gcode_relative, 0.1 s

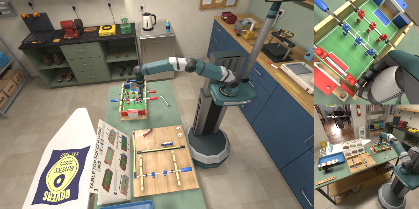R 18 -679 165, 60 -1 -80, -80 2 -60, 4, tips 16 37 124, 22 54 125, 4 58 125. Base. Camera 916 -587 1053, -68 3 -74, 9 100 -4

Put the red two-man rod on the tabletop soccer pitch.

G91 G1 X-5.9 Y-2.1 Z-11.0 A0.0 B0.0 C0.0 S0.0
